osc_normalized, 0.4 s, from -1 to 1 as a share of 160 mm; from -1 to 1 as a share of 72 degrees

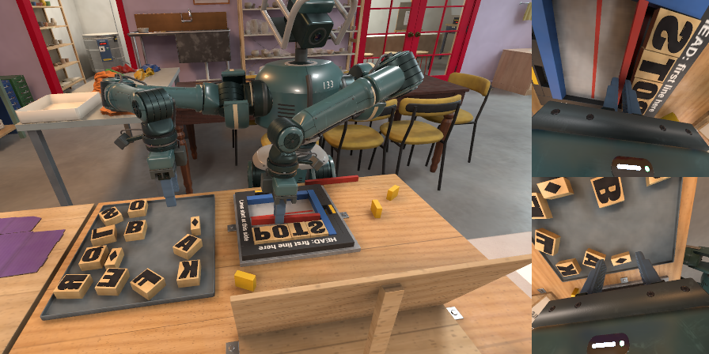R 378 -379 110, 0 0 -100, -100 -3 0, 52. L 415 -135 44, 0 -7 -100, 100 2 0, 9. Base. Camera 978 -230 482, -86 10 -50, 13 99 -2

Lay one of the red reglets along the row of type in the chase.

[0.000, 0.000, 0.000, 0.000, 0.000, 0.000, 0.06, -0.004, -0.009, -0.063, 0.041, 0.000, 0.000, 1.00, 0.000, 0.000, 0.000]
